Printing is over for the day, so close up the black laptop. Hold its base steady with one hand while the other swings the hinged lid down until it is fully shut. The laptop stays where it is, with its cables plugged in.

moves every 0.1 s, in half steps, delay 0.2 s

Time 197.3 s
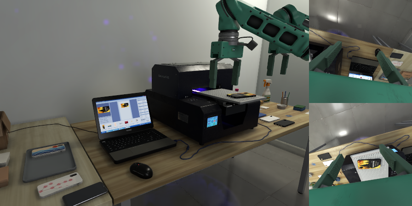C515 R639530485500600500415500448104e722503456 L558533426500600500414500448104e638506389

hold
B500502499
B501508496
B503516491
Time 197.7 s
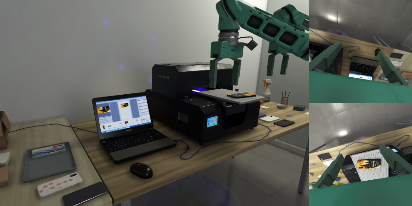C515 R640530485500600500414500448104e722503456 L558533426500600500414500448104e638506389

B505525487
B506533482
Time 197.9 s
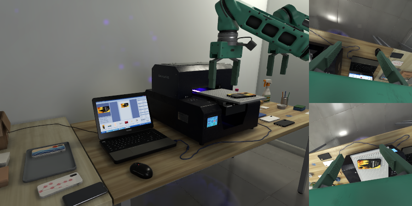C515 R638530485500600500414500449104e720503455 L556533427500600500414500449104e635506389

B507541478
B508547475
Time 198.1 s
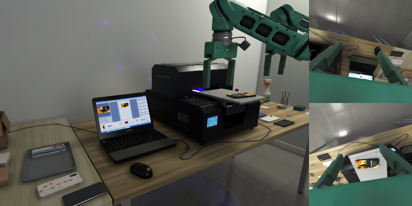C515 R635530484500600500413500451104e717503453 L552533427500600500413500451104e632506388

B510554471
B512559468
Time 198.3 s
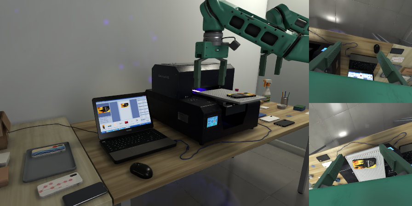C515 R628530483500600500411500453104e711503450 L544533428500600500411500454104e623506387

B513564466
B513567464
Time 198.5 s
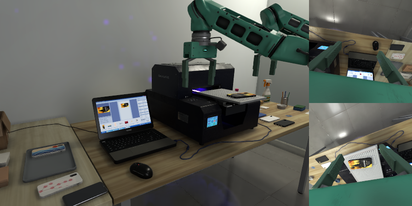C515 R618530481500600500409500458104e697503442 L531533431500600500409500459104e605506385

B513570462
B514573460
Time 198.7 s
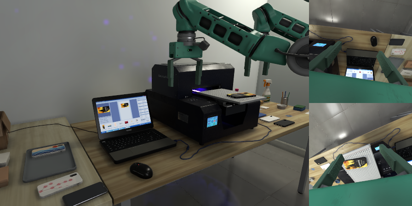C515 R610530480500600500408500462104e691503439 L521533433500600500408500462104e598506385

B515573460
B512573460
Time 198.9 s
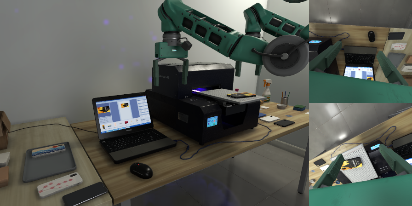C515 R600530478500600500406500467104e678503434 L509533437500600500406500467104e582506385

B498568461
B485562462
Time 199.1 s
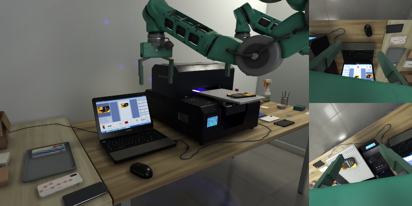C515 R589530478500600500404500473104e664503429 L495533442500600500404500473104e566506385

B479556464
B480553465
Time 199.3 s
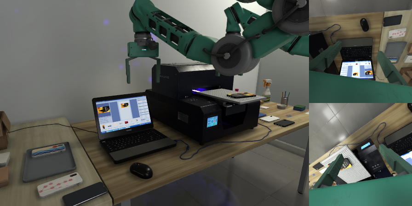C515 R578530473500600500402500479104e647503419 L482532444500600500402500479104e545505383

B482548468
B483543471
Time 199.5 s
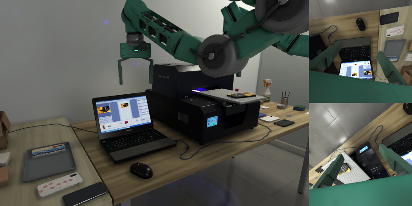C515 R573530468500600500401500484104e638503410 L475533444500600500401500484104e535506380

B484536475
B486530478
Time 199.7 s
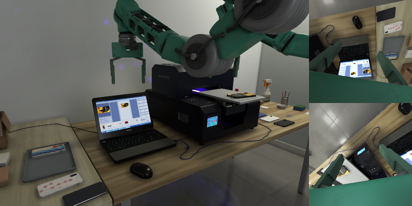C515 R568530465500600500401500488104e634503406 L470533444500600500401500488104e530506378

B488524482
B491519486
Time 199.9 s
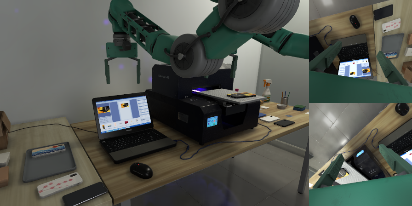C515 R564530460500600500400500492104e625503397 L465533444500600500400500492104e520506375

B493513490
B496506495
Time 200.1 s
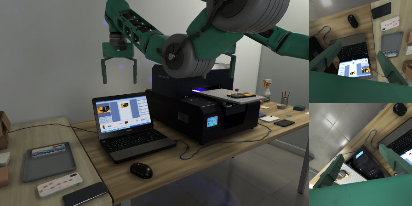C515 R562530458500600500400500494104e621503394 L463533444500600500400500494104e516506374

hold
hold
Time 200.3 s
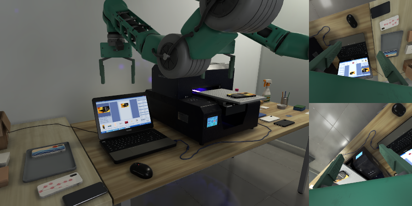C515 R561530457500600500400500495104e620503392 L461533444500600500400500495104e514506373

hold
hold
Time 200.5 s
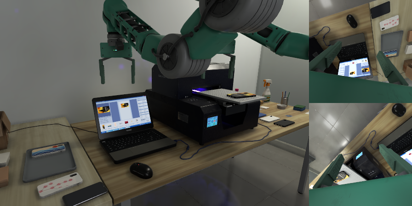C515 R561530457500600500400500495104e620503393 L462533444500600500400500495104e514506373

hold
R497502501500498500460 L498500504500500500460
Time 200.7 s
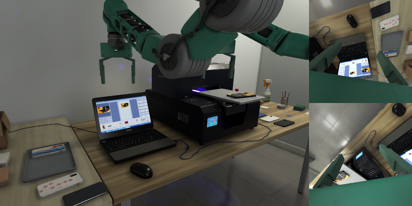C515 R561530457500600500400500495104e620503393 L462533444500600500400500495104e514506373

R482514505502494501460 L493504523504498502460
R462530508506486501460 L486510547507494504460
R440552513509478500500 L476516575513492504500
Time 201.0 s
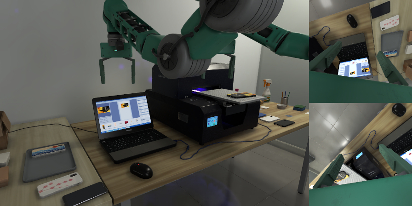C515 R561530457500600500400500495104e620503393 L462533444500600500400500495104e514506374

R428564516511472501460e481528511 L469520594517490506460e464544556
R422576518511468501460 L466522606517490506460
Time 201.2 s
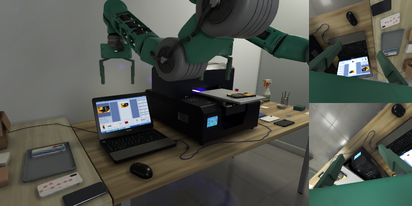C515 R556534458500600503401500488092e617508395 L460534450498600503400499492098e510511379

R422576518513468502460 L467524604517490506460
R426582519513468502460 L464524605518490509460
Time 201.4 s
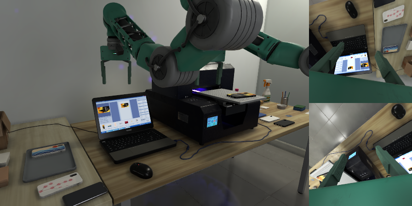C515 R549541460499600506402501478075e614510396 L457537460496600509401497489081e506515385

R431584517513468502460 L465524603518488509460
R438592517513468502460 L465526603519488507460
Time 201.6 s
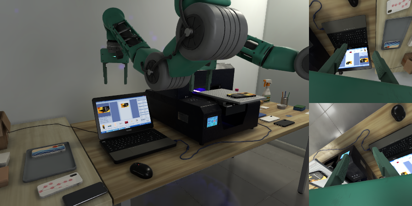C515 R541549462499599510406502467057e610513397 L453539470494599514401496485063e503518391

R440592517513468504460 L463526602521490508460
R446594516513468504466 L461526601521490508460
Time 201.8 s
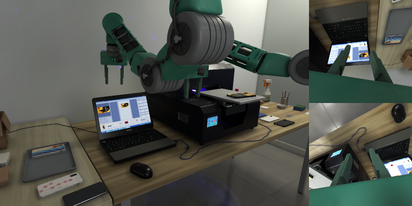C515 R536556463498599513409503459043e609514398 L450541478491598518402494482049e501519394

R450596516513468502500 L461528601519488507500
R456600516513468502500 L460528600519488507500e482488542
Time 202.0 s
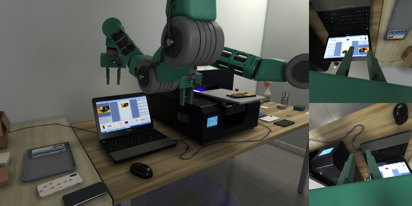C515 R530565465495598517414505450025e607517398 L447544489488596524403493478031e499520399

R463602517513468502500 L458530600519490507500
R471606515513466502500 L457532597521490508500
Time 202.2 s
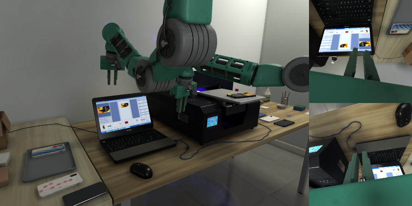C515 R523577467493598521421507439003e604520399 L442547502484594530404493472009e496519406

R473606514513468502500 L456534594518488509500
R480594513512472503500 L458530582516490508500
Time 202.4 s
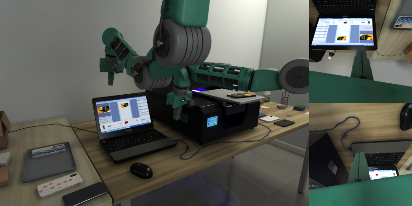C515 R519587468490597524429510430000e603521399 L438550512481592535405492469000e494518411

R487582509510474503500 L463528571514492507500
R492562507508480502500 L471524550513494506500
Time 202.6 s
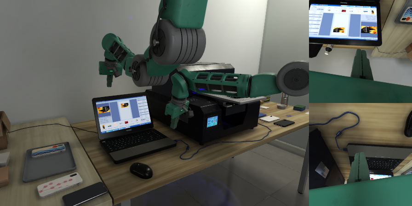C515 R517595470487596526435512425000e602522400 L434552519478589539407492465000e493517413

R497546505506486501500 L481520535509496504500
R498524504 L489510519
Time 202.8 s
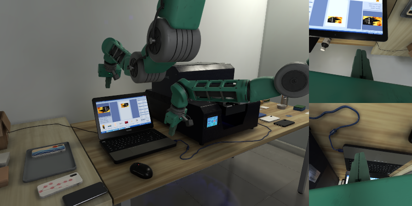C515 R516605471484595528444514419000e601524401 L430556528474587543408492461000e490514419

R502510501
hold
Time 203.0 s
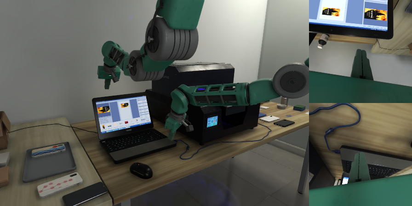C515 R515609471483594529446516417000e601524401 L428557530473585544409492460000e490514419

hold
hold
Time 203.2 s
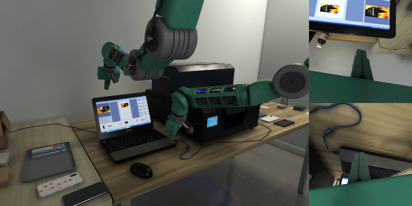C515 R515610471482594529447516417000e601524401 L428557531473585545409492460000e489514420

hold
R499516502 L499510502
